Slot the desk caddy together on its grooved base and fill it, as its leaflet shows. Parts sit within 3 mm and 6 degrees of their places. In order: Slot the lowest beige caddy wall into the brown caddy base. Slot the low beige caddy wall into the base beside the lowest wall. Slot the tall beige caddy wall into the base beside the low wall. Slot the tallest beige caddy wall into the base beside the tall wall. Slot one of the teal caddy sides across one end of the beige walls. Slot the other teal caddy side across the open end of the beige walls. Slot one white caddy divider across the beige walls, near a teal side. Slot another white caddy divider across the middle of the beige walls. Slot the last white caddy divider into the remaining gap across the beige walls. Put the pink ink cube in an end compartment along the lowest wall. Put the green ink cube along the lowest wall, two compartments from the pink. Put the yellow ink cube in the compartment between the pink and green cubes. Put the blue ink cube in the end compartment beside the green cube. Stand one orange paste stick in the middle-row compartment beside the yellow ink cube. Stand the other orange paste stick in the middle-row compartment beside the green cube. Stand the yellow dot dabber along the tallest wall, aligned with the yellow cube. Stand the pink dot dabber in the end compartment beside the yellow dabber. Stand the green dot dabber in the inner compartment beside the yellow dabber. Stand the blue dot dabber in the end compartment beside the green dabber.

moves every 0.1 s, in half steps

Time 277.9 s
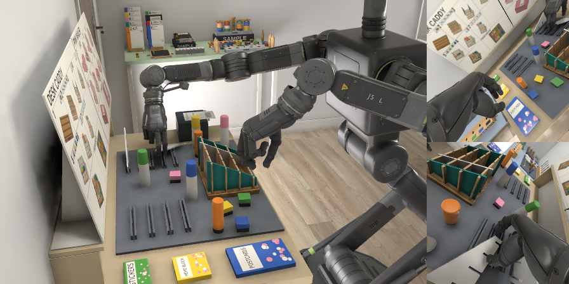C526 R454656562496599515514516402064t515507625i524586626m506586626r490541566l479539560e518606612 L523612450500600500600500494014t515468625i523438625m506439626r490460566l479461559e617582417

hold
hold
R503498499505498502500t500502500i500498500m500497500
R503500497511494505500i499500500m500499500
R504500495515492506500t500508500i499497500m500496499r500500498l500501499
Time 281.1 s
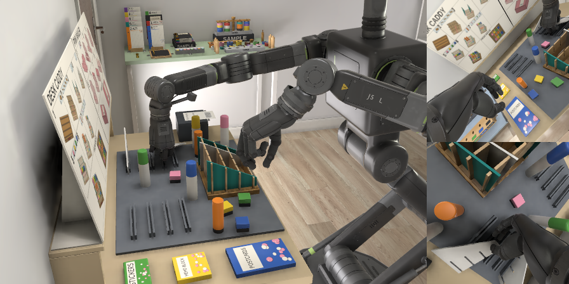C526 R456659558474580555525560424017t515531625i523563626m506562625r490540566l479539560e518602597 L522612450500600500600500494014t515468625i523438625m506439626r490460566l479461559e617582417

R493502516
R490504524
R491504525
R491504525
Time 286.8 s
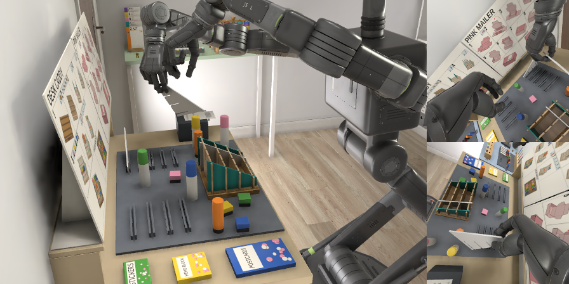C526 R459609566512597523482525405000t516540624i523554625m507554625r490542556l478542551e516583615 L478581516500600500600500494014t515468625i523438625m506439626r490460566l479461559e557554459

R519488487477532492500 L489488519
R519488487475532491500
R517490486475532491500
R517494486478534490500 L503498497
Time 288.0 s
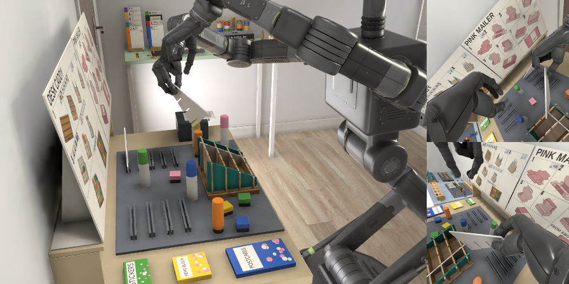C526 R469607556524590463426493434000t515540624i523554625m507554625r490542556l478542551e523601639 L477580518500600500600500494014t515468625i523438625m506439626r490460566l479461559e556553462

R516506483476532490500
R516506483476532490500
R516508483477534492500
R519508482477534492500
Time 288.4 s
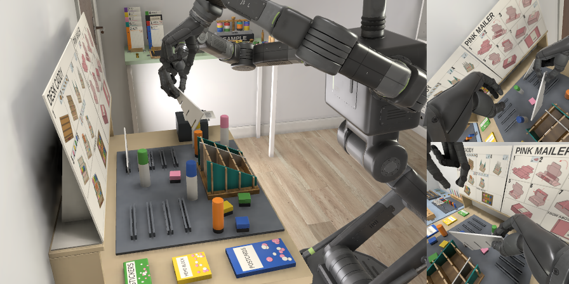C526 R471609552519581444412489454000t515540624i523554625m507554625r490542556l478542551e527606646 L477580518500600500600500494014t515468625i523438625m506439626r490460566l479461559e556553462

R519508482478532490500
R520508480476532490500
R518510479476532490500
R520510478478532490500
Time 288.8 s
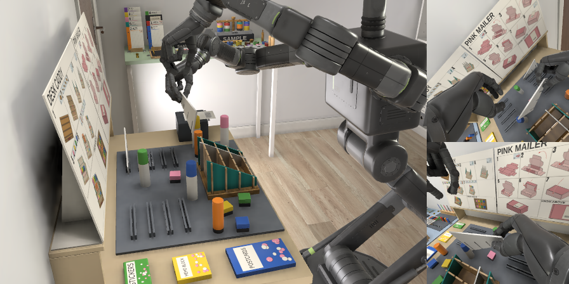C526 R474611547510570429404489476000t515540624i523554625m507554625r490542556l478542551e531612650 L477580518500600500600500494014t515468625i523438625m506439626r490460566l479461559e556553462

R521510477478534490500
R522510475478534490500
R523512473476534490500
R524512471475532491500
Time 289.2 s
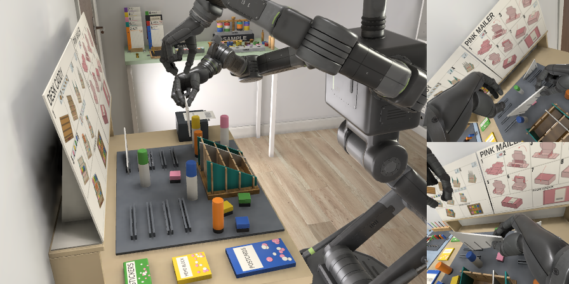C526 R478613542497558418400494500000t515540624i523554625m507554625r490542556l478542551e533619648 L477580518500600500600500494014t515468625i523438625m506439626r490460566l479461559e556553462

R523512473479530493500
R523510473482526492500
R514504484489516495500
R508500492
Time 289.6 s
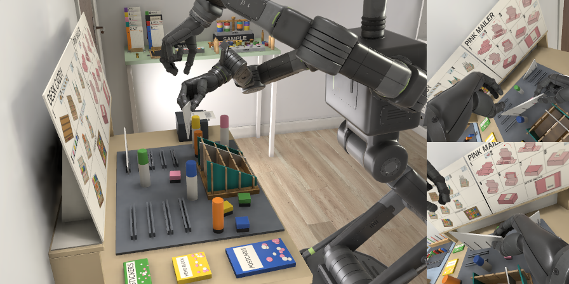C526 R481614538486549414401499515000t515540624i523554625m507554625r490542556l478542551e534627643 L477580518500600500600500494014t515468625i523438625m506439626r490460566l479461559e556553462

hold
hold
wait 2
R501496498 L503498497
L504498495
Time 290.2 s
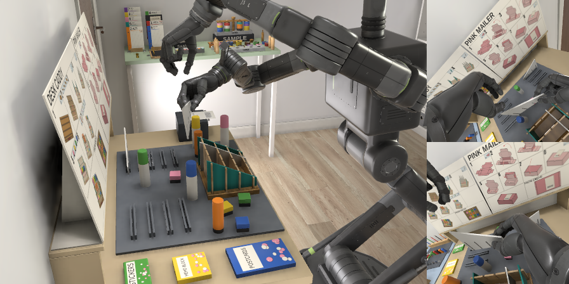C526 R481614538487549414401499515000t515540624i523554625m507554625r490542556l478542551e534627643 L477580518500600500600500494014t515468625i523438625m506439626r490460566l479461559e556553462

hold
hold
R503498499
hold
L502506501
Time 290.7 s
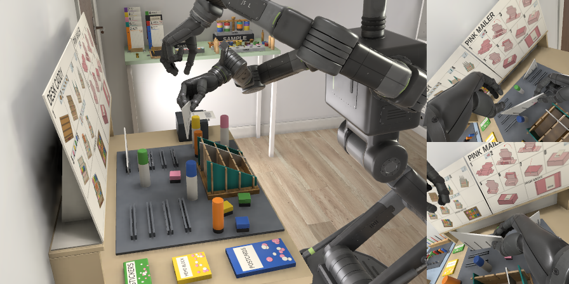C526 R480614538487549414401499515000t515540624i523554625m507554625r490542556l478542551e534627642 L477580517500600500600500494014t515468625i523438625m506439626r490460566l479461559e556553461

L503520503
L506538507e499510493
L507548510502498501500
Rt501517493i499493497m499495498r500501499 L508554512504498500500
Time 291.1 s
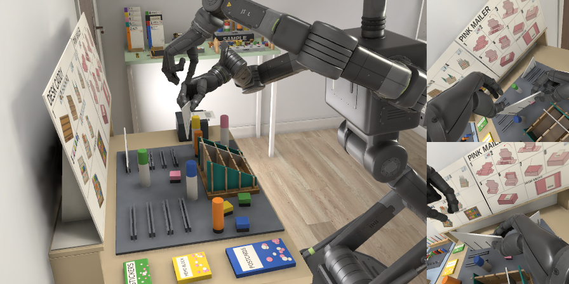C526 R480614538487549414401499515000t515540624i523554625m507554625r490542556l478542551e534627642 L478588519499600501600501495014t515468625i523438625m506439626r490460566l479461559e556555460

L508556512
L507554510
L505546509502498501500
L504530506
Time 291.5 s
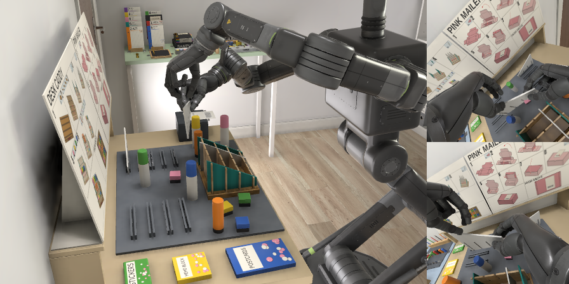C526 R480614538487549414401499515000t515540624i524554625m506554625r490543556l478542550e534627642 L479599521500600503600500496014t515468625i523438625m506439626r490460566l479461559e555560458

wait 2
L503498499
hold
L502500501
L504504502
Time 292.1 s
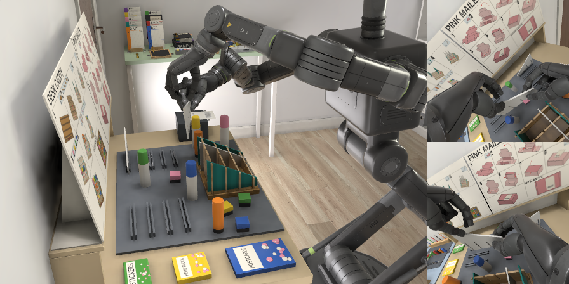C526 R480614538487549414401499515000t515540624i524554625m506554625r490543556l478542550e534627642 L479600521500600503600501496014t515468625i523438625m506439626r490460566l479461559e554561458

L505512504
L507516505e500500500
L507518505499498502500
L507516505
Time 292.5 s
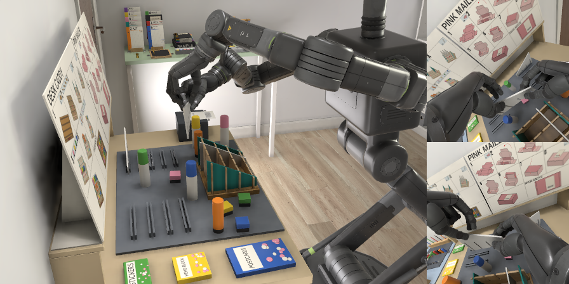C526 R480614538487549414401499515000t515540624i524554625m506554625r490543556l478542550e534627642 L479603522499600503600501496014t515468625i523438625m506439626r490460566l479461559e554561458

L505518504501498503500
L505518504
L505516502
L505510502
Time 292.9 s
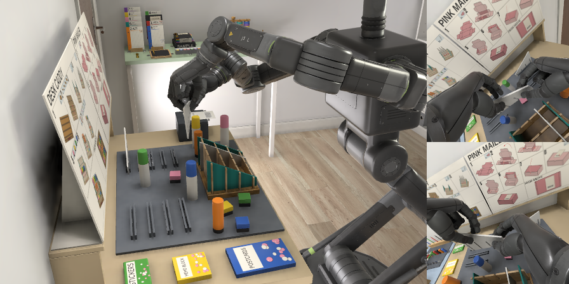C526 R480614538487549414401499515000t515540624i524554625m506554625r490543556l478542550e534627642 L480607523498600503600502497014t515468625i523438625m506439626r490460566l479461559e554563457

hold
hold
Lt500496500i500502500m500503500
Lt500494500i500504500m500506500
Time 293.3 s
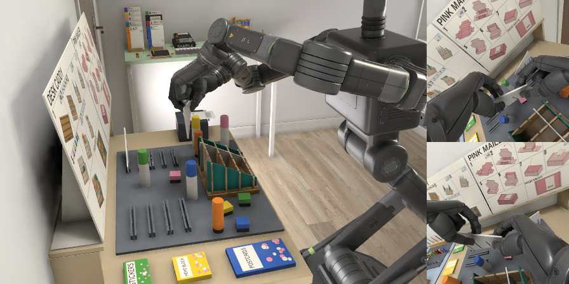C526 R480614538487549414401499515000t515540624i524554625m506554625r490543556l478542550e534627642 L480607523498600503600502497011t515466625i523440625m506441626r490460566l479461559e554563457

Lt500494500
Lt500495500i500504501m500506500
Lt500495500i500504501m500506500
Lt500499500i500506500m500501500
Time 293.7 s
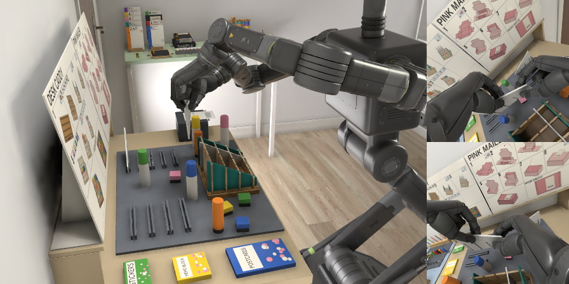C526 R480614538487549414401499515000t515540624i524554625m506555625r490543556l478542550e534627642 L480607523498600503600502497002t515462625i523444626m507446627r490460566l479461559e554563457

Lt500494498i500503499m500503498
Rt502516494m499494497 Lt501487495i499504497m499506496r500500498l500500499
Lt502481493i498507496m499509495r500500497l500500497
Lt502481493i498508497m499510495r500500497
